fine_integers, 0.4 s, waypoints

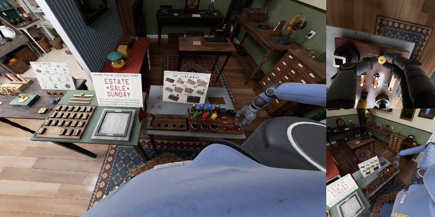R 319 -779 70, 0 0 -100, -96 27 0, 13, tips 0 -18 176, 15 17 178, -15 17 178. Base. Head -20 54. Camera 120 -36 881, 55 -19 -81, -34 -94 -1
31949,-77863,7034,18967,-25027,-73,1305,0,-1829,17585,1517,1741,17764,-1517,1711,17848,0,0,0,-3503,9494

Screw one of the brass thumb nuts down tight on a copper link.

31775,-77974,7011,7864,-30411,-103,21,0,-1351,17356,1517,1397,17615,-1517,1056,17651,1,2,1,-3499,9490
